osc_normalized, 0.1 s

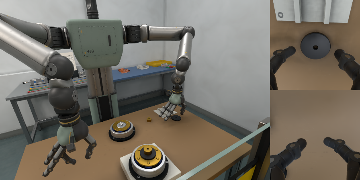R 562 -184 116, 0 0 -100, 4 -100 0, 29, tips 0 -24 145, 23 100 131, 0 23 146, -23 102 129. L 378 373 31, 1 0 -100, -3 100 0, 68, tips 0 44 145, 23 -102 129, 0 -42 147, -23 -98 133. Base. Camera 981 -124 494, -87 33 -36, 38 92 -6

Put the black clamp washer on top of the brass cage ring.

[0.000, 0.000, 0.000, 0.000, 0.000, 0.000, 0.54, 0.000, 0.000, 0.000, 0.000, 0.000, 0.000, 0.000, 0.000, 0.000, 0.000, 0.000, 0.000, 0.000, -0.002, -0.016, 0.000, 0.000, 0.000, -0.06, 0.000, -0.008, 0.004, 0.000, 0.000, 0.000, 0.000, 0.014, 0.000, 0.000, 0.000, 0.000, 0.000, 0.000, 0.000]
